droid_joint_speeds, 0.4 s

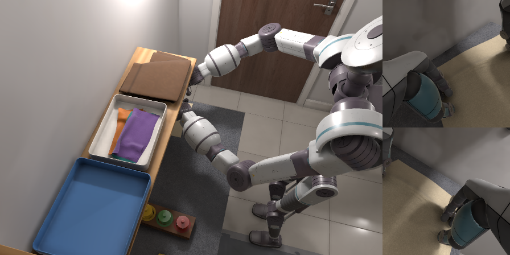R joints 60 46 -80 80 36 -42 57, 760 -299 21, 1 4 -100, 100 -4 1, 19, tips 21 34 154, 30 74 155, 5 73 155. L joints 43 1 -45 67 2 -63 43, 770 -110 21, 1 -4 -100, -100 4 -1, 15, tips 21 -34 153, 30 -69 155, 6 -71 155. Torso joints 569. Base. Camera 420 898 1522, 10 -57 -82, -97 -23 4

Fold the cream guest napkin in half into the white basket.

[0.00, 0.00, 0.00, 0.01, -0.01, 0.00, 0.01, 0.91, 0.000, 0.000, 0.000, 0.000, -0.015, 0.000, 0.000, -0.015, 0.000, 0.00, 0.00, 0.00, 0.01, 0.00, 0.00, 0.00, 0.95, 0.000, 0.000, 0.000, 0.000, 0.016, -0.002, 0.000, 0.019, 0.000, 0.000, 0.000, 0.000, 0.000]
